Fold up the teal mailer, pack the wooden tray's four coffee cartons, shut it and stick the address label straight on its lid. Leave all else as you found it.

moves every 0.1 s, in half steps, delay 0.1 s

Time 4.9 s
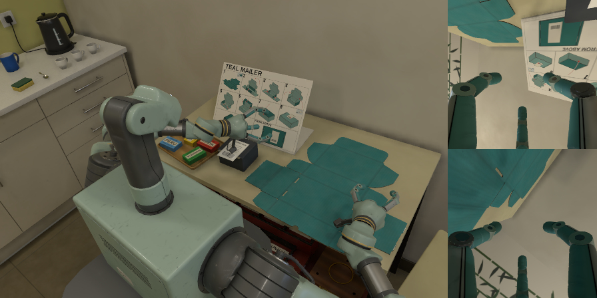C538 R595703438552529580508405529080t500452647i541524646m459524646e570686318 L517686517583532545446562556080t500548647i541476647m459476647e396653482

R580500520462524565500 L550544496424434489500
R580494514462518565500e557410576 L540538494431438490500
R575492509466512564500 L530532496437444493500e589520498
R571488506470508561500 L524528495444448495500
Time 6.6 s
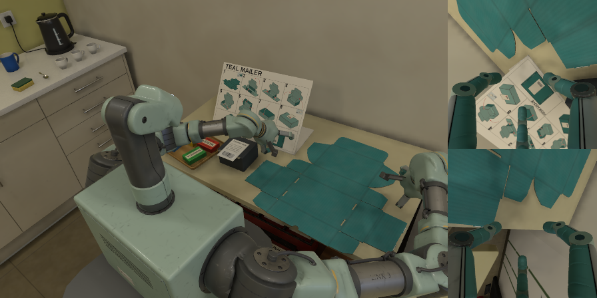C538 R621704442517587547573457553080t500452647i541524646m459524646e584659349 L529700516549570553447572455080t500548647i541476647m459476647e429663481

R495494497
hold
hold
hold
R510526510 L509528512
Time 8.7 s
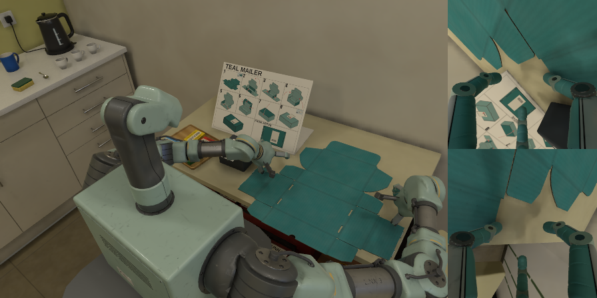C538 R619722442515586548570456557080t500452647i541524646m459524646e580668350 L524719511546569555449572453080t500548646i541476647m459476647e426675475

R427474464509518504500t500500499 L522466477488492502500
R392484443513526505500t500502499 L533472463480488502500t500499501
R371486429518532507500t500503500 L540472455476484503500
R355486422520536508500 L545470452474484503500
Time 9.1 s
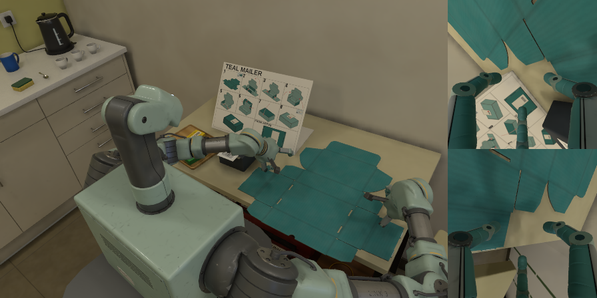C538 R608719436518584550576455547081t500451646i541524646m459524646e581670340 L528715508543574552451568445080t500548646i541476647m459476647e430673475

R341488421522540510500 L550472445470482504500e582482491
R330488421524542509500 L555476440468480503500e589480488
R330492429528542508500 L562484434464476503500
R338496439534540505500 L565496431460474504500
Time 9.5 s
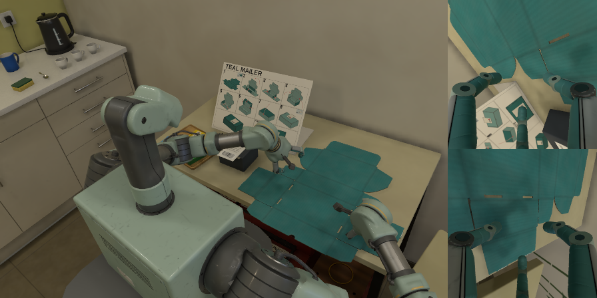C538 R583717424527579555586454524080t500452647i541524646m459524646e577678323 L536711499537583543456556430079t500548647i541476647m459476647e442671474

R347502450538538504500 L570510424458472505500
R352508457541536502500 L574520421456472505500
R359512462541536500500e365608471 L573528420456472505500
R368514466540534498500e359596472 L570530424458474505500
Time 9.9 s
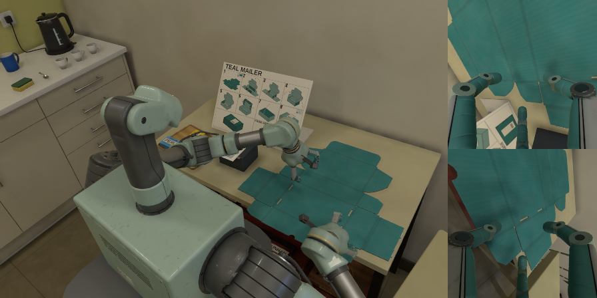C538 R558718416538567564589454495080t500452647i541524646m459524646e563694315 L548713486528592527467536413079t500548647i541476647m459476647e459669468

R386512472536530497500e372574475 L561530430462476504500
R404510479532524495500 L551528442468480503500
R434506485522516496500 L533518461478486501500
R462502492512508498500 L516508478
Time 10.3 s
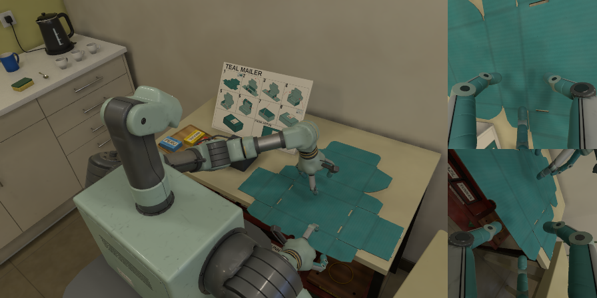C538 R540720411550553569585456471080t500452647i541524646m459524646e541708310 L558719474523597510479515403079t500548647i541476647m459476647e473667459

hold
L500498498500500500500
hold
hold
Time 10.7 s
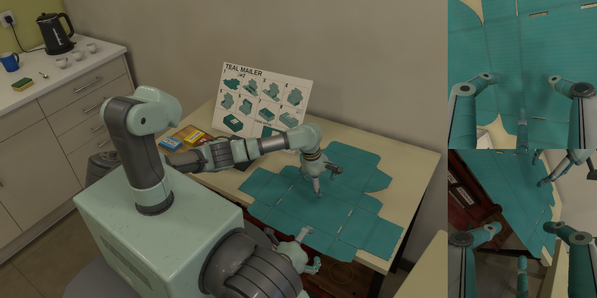C538 R537720411552550569584457468080t500452647i541524646m459524646e535710309 L559720472523597507481512403079t500548647i541476647m459476647e476667457

hold
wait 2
L494494499
hold
hold
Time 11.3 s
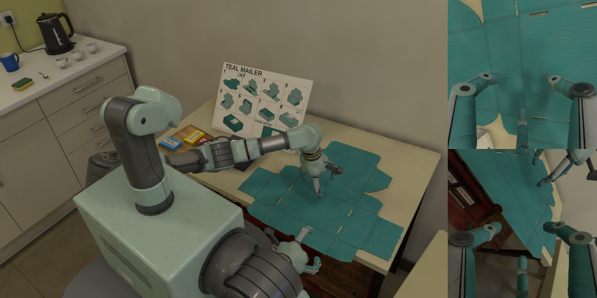C538 R537720411552550569584457468080t500452647i541524646m459524646e535710309 L559719472523597508481512403079t500548647i541476647m459476647e476667457

hold
R498504502 L498498498
R497536517 L496514499
R499566537 L496530499
R518568558e495508536 L494544499
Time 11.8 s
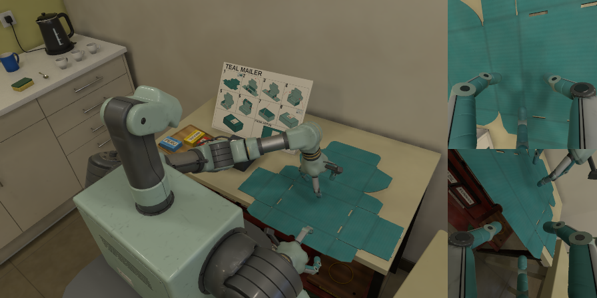C538 R537721411552550569584457468080t500452647i541524646m459524646e535710309 L559720473523597508481512403079t500548647i541476647m459476647e476667457

R536540568e506506548 L494544499
R537494552e511502543 L496532499
R520460529502500500500e511500532
R509436514e508500527
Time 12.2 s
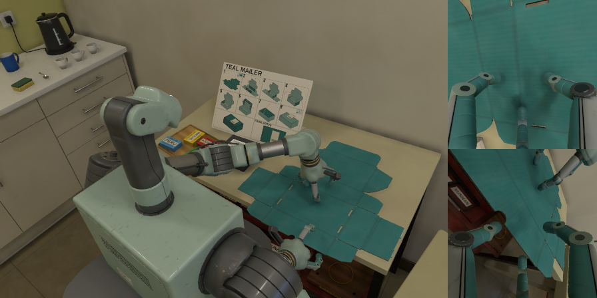C538 R542730421552550569584456468080t500452647i541524646m459524646e535711316 L558726473523597507481512403080t500548647i541476647m459476646e475670456

R511426516504500497500e506500531
R520426527505500497500e512498540 Lt500501500
R526432537505500497500e516496546
R534444546507502496500e521492551
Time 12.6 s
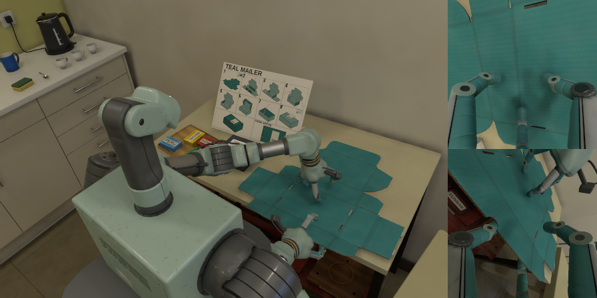C538 R543720424552549570584456468081t500451647i541524646m457524646e536711320 L559726472523597506480511403078t500545646i541476647m458476646e476669456

R540456555507502494500m502501500e525488552 Lt500505501
R543476559509502494500e530486547 Lt500506501
R543490559509502494500t500502500m503501500e531486543 Lt500507501
R537500552 Lt500508501
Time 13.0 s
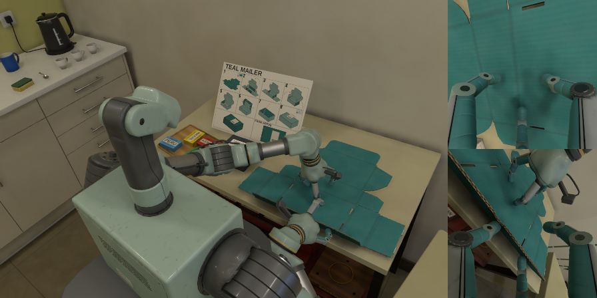C538 R549712431554545571583455466082t500451647i541524646m457524646e540709327 L559726473523597507481511403077t500544646i541476647m459475646e476669455

R531506543505502495500t500502500 Lm499501501
R525510534505500497500 L493510497t500508502
R520512529m501499500 Lt500507501m498501501
R514510520t500502500m499499500
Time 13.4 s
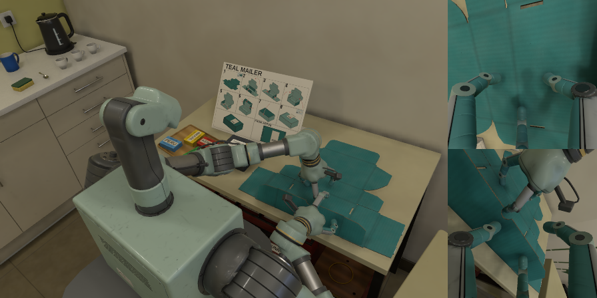C538 R554713439555542573582454465080t500451647i541524646m459525646e544708332 L559726473523597508481512403079t500547646i541476647m460476646e476669456

R508506511502502498500t500502500 Lt500507501m497501501
R505502505
hold
hold
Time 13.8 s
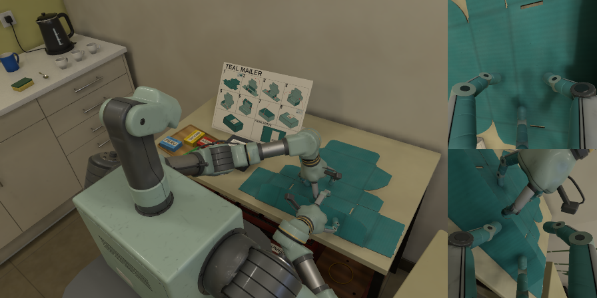C538 R556714441554541573582455465080t500452646i541524646m459524646e544707333 L559726473523597508481512403079t500548647i541476647m460476647e476669456

R500498498 Lm496501500
R491484486498502500500 Lt500507500
R477472468e488506490 L493508495m495501500
R457468439496502503500e476512470 L491494494
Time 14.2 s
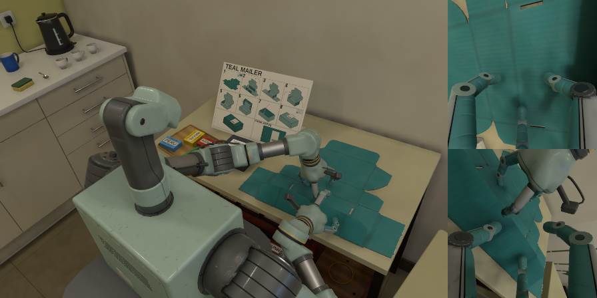C538 R556714440554541573582455465080t500452646i541524646m458524646e544707332 L559726473523597507481512403079t500548647i541476647m460476647e476669456

R445470420495500503500 L490478490500502500500
R468456425488488509500e481510459 L487476484502518502500m495501501
R503432446480476512500e525488481 L484478481503534504500t500495499i494504499m507503499
R538416468476464513500t500499500e578458500 L481490479504548507500t500481498i481511496m522510496
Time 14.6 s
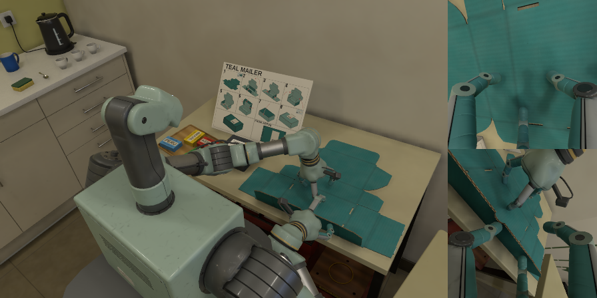C538 R549709430553545572583456467079t500453646i541524646m458524646e540709326 L558724472523597507479512403085t500554647i541476647m456477647e475670457

R554430477481456508500 L483498477504562511500t500498500i501499500m502498500
R563456477491452504500 L484500473505576513500t500501500
R566478474496450503500t500499500 L485500468507584513500
R568484474500448502500 L483498467507588513500t500501500
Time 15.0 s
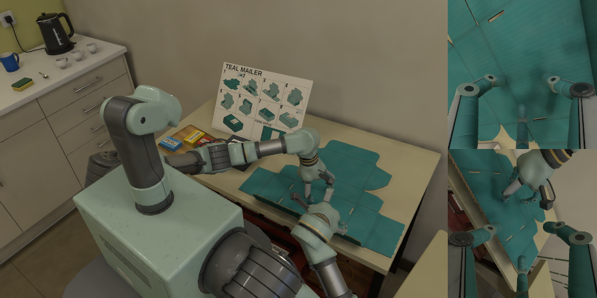C538 R556698425533555576590458491080t500453646i541524646m458524646e555700322 L555724468519598502448512415072t500547647i537479646m463478647e474669457

R571484479502446500500 L482500461507588515500
R576486484504444499500 L479500459505588515500m499500500
R579488488504446501500 L481502457505584515500
R580488490504448501500 L481502459505580513500
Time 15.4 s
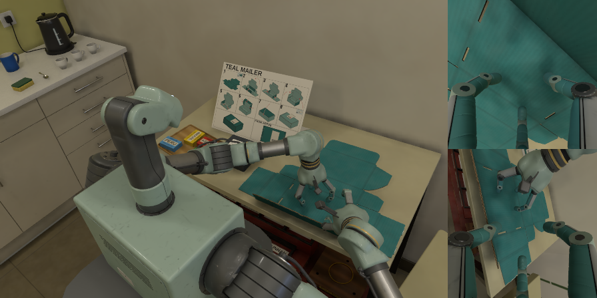C538 R567697422508556583589458519080t500452646i541524646m458524646e572681306 L553724462511599499413509452080t500548646i541476646m459476647e475668457

R579486498504452501500 L479502455504574511500
R581488508504456501500e532456524 L473500448504568511500
R582488520505460503500e517496554 L466502442504560509500
R571492536506474511500e505526573 L461500441504542507500
